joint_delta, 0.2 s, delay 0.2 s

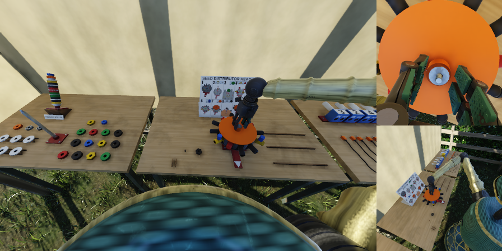R joints 128 63 46 124 98 73 48, 597 -331 965, 0 0 -100, 7 -100 0, 46. Torso joints 647. Base. Head -4 48. Camera 129 -6 1494, 67 -4 -74, -6 -100 0

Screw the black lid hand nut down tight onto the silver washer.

R533496516503537531481512 B500500500
